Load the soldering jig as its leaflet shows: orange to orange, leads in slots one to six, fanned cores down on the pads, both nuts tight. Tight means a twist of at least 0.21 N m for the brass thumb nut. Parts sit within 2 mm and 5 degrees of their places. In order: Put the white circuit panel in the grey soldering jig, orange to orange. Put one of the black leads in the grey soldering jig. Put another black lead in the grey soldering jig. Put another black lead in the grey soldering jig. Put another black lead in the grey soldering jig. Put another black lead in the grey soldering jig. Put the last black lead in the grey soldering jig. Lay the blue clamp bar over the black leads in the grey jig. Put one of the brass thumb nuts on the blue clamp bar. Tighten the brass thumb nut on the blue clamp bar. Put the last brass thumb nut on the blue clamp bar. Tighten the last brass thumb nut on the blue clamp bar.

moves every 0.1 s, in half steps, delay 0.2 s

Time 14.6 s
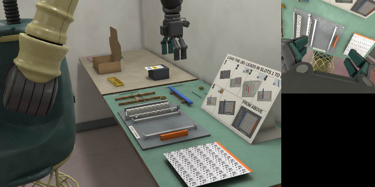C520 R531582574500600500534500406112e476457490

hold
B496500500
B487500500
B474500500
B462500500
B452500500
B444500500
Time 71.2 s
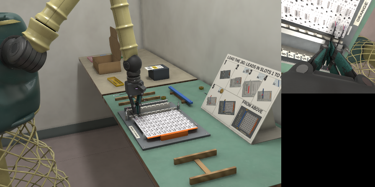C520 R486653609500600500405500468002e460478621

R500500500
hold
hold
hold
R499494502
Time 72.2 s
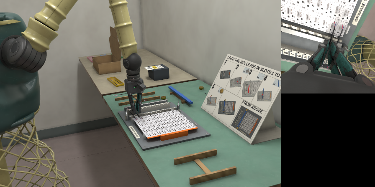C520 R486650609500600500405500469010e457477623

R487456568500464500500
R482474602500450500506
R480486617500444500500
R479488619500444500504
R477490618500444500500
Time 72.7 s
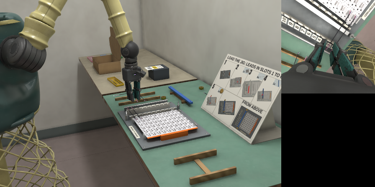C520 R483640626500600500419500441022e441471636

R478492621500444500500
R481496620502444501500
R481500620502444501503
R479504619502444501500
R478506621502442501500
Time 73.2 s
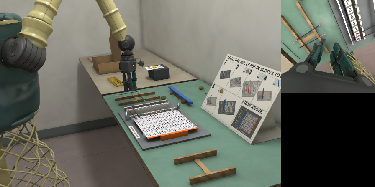C520 R477638661500600499464499407030e423472655

R477508622503442499500
R479512619503444499500
R480516613502446501500
R483522603502452501500
R487536576502464501500
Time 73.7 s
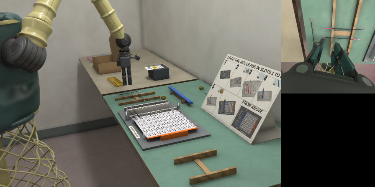C520 R472640690500600499511499401030e418477664

R492546546502476501500
R498548520503486499500
R500542504
R500524500
R500508500500500500500
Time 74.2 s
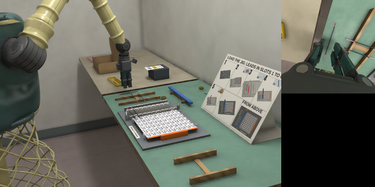C520 R470651704500600500536500407030e421486673

hold
hold
hold
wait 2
R501516498500500500484
R503532495499500502480
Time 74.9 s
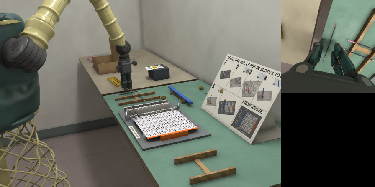C520 R470653704500600500536500407030e423488674

R503536495
R501528498499502502500
R500520500
R500516500
hold
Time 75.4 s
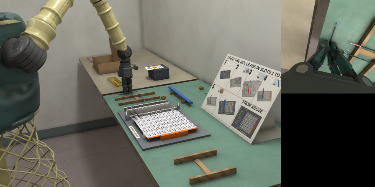C520 R470660703499600499535500406009e427494676

hold
R500508500500500500495
R500510500
hold
hold
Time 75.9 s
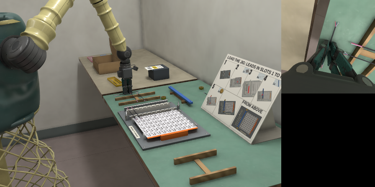C520 R470660703500600500535500406003e427494676

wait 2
R500500500
R500486500
R500456500
R498428495500506500500
R505412471500518500500
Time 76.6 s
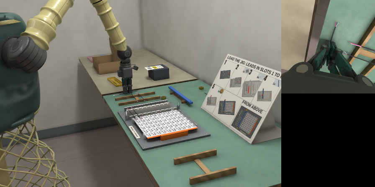C520 R470659703499600500535500406002e427493676

R513416443500530500500
R521444413499544502500
R527472391499554502500
R527488382500556500500
R526490379500558500500
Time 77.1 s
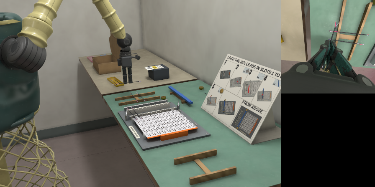C520 R473640689499600500509500400003e419479666

R526492379498558499500
R527496378498558499500
R529500379498558499500
R529502379498558499500
R528506380498558499500
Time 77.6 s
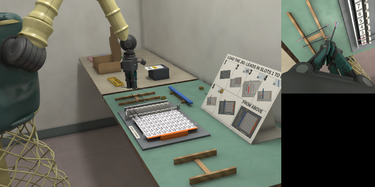C520 R481638657500600501457501410003e427473653

R528508380498558499500
R527512378497558501500
R527516382497556501500
R522522400498550499500
R518528423498540499500
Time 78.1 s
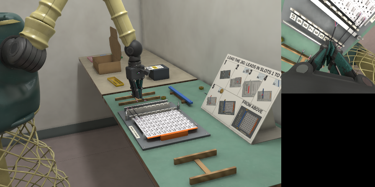C520 R488640624499600501416500445003e440472639

R511536456498524499500
R504538484498510499500
R498524499498504499500
hold
hold
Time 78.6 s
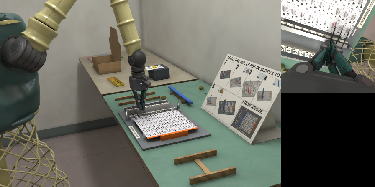C520 R491649611500600501405500468003e455477628

hold
hold
hold
R500500500
hold
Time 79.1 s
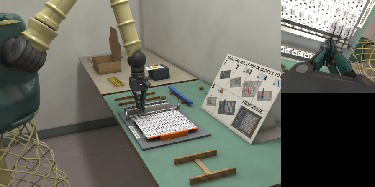C520 R491649611500600500405500468003e455477628

hold
R498510499
R496520500
R497522501499500502500
R500516500
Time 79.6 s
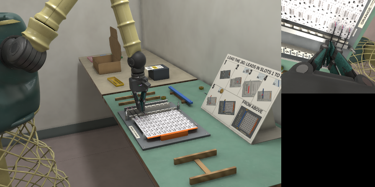C520 R491651611500600500405500468003e458479626

R499508502
R500502500501500498504
hold
hold
R499500502
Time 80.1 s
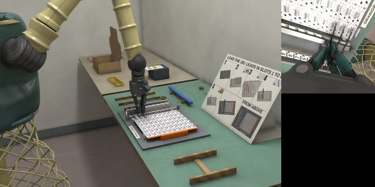C520 R491653611500600500405500468010e460480626

hold
hold
hold
R498494499
R498488499
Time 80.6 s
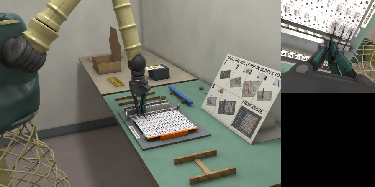C520 R491653611500600500405500468010e460480626

R500478500
R501468503500502500500
R511454509500516500500
R524446518500536500505
R556458539498560499500
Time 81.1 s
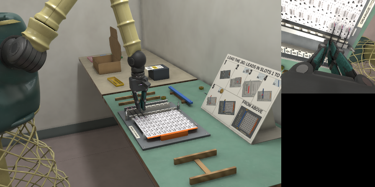C520 R491648611500600501405500470010e455478628

R588476556500580500510
R602488564499590502500
R603492562500590500504e488590610
R598492562501588498500e497584583
R597492561501588498500e504582566
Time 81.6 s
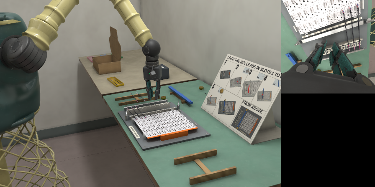C520 R511639623499600499406499535024e443488660

R597496561501586498503e510582556
R597500561501586498500e518582546
R596500558501586498500e523580536
R596502558499586497500e529580526
R596504558499586497500
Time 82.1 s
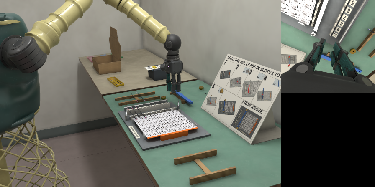C520 R537638639499600500461500592028e444511678

R594508557501584498500
R592508556502584497505
R591510554502582497500
R590510553501580498500
R588512552501578498497
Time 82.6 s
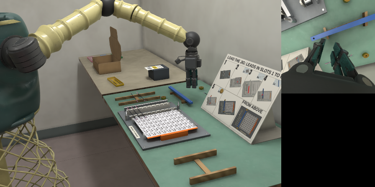C520 R562639655499600499538501592032e453533683

R588516552502578497500
R574526544502570497500e550576473
R552540529501552498500e539570476
R531550515501532498500
R514548503502518497500
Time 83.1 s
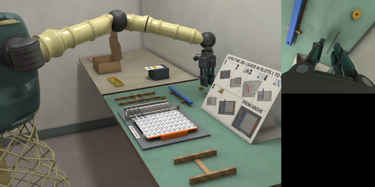C520 R584644669499600499588501548030e467553677

R504534497
hold
R499502497
hold
hold
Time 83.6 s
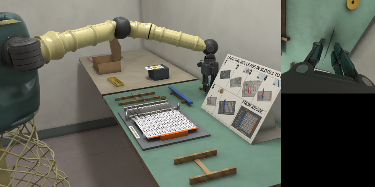C520 R587653670500600500593500537030e470562675

hold
hold
hold
R500498500
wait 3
R503516495500500500484
R508530491498500499479
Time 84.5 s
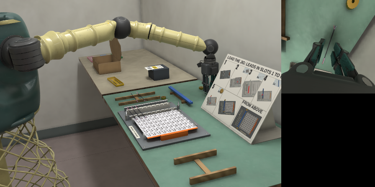C520 R587653670500600500593500537030e470562674

R507534492
R504524497
R499518497
R498514499
R500510500
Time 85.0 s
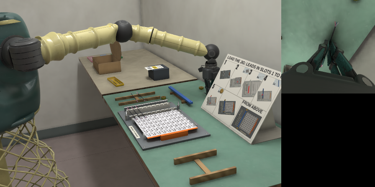C520 R588660668500600499593500537008e472567673

hold
R500508500500502500495
R500510500
hold
R500508500498500499500
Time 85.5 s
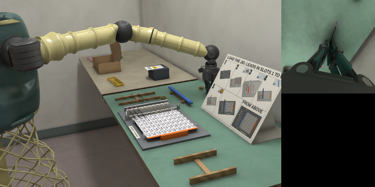C520 R588660668500600500593500537003e473568672

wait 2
R500500500
R500486500
R500456500498498499500
R496426500500490500500
R472410493500468500500
